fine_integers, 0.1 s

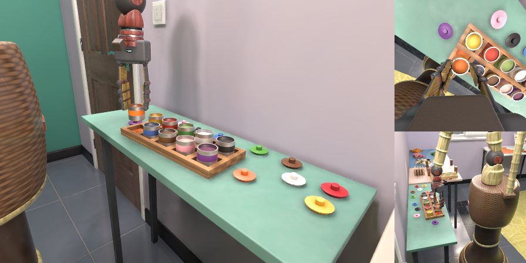R 442 13 105, 0 0 -100, 72 -69 0, 49. Camera 184 -646 275, 56 75 -35, 81 -59 4
44248,1303,10459,-28886,-12344,66,4858

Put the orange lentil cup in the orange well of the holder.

44499,1204,8096,-28890,-12344,12,4495
